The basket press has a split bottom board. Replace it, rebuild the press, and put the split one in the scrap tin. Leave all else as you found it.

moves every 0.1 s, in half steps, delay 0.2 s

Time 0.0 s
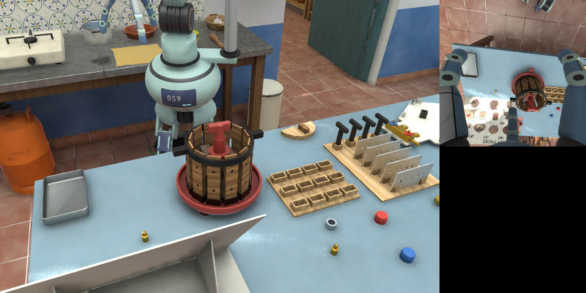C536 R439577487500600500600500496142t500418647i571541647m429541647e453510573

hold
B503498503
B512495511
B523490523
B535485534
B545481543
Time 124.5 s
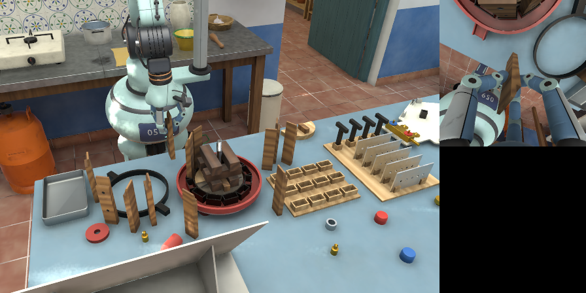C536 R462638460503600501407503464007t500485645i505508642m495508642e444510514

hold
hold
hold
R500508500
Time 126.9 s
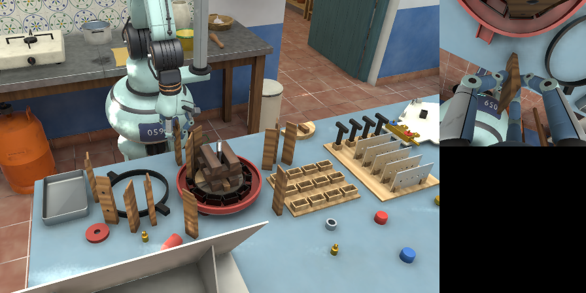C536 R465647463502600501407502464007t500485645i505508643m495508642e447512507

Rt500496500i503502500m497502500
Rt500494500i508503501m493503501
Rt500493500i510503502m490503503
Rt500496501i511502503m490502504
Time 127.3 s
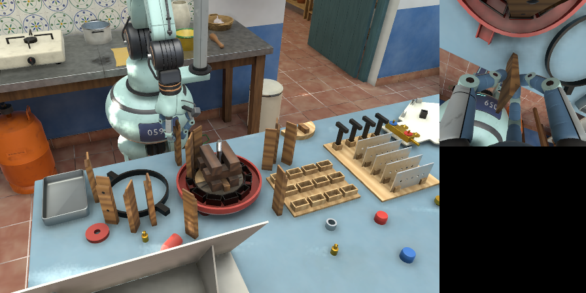C536 R465647463502600501407502464014t500481646i508510643m492510642e447512507

Ri508501502m492501502
Rm495500501
Ri503500501m497500501
Rm498500501
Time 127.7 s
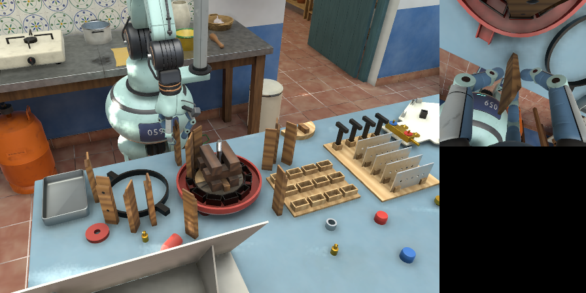C536 R465647463502600501407502464030t500475647i519512646m482512646e447512507

hold
Rm499500500
R500486500
R500460500
R501434498500502500500i501501500
R504416493500504500500
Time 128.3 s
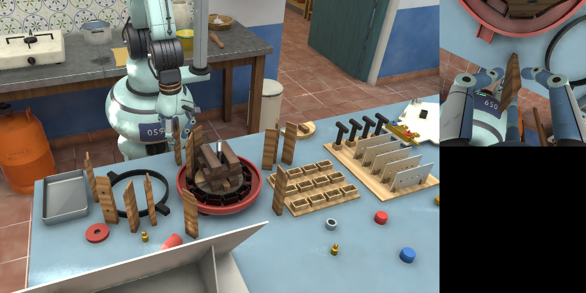C536 R465646463502600501407502464032t500476647i520512647m479512647e446511508

R514420467500516498500
R529430428501534498500
R539446403503546497500
R543456396501552498500
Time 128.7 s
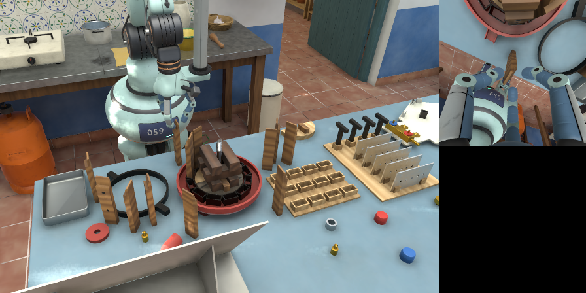C536 R467629460502600500405502469033t500476647i521513647m479512647e442508520

R536476416500546498500
R523502446500538498500
R511516472500526498500
hold
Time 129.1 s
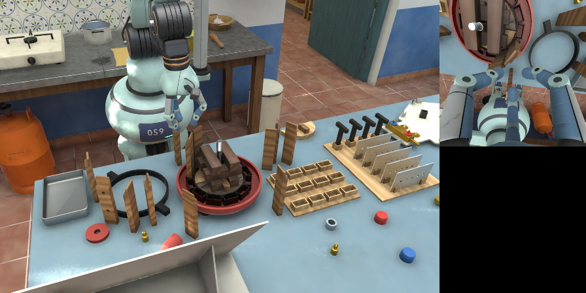C536 R475620440504600500400504504033t500476647i521513647m479512647e446511509

hold
hold
hold
R500520500
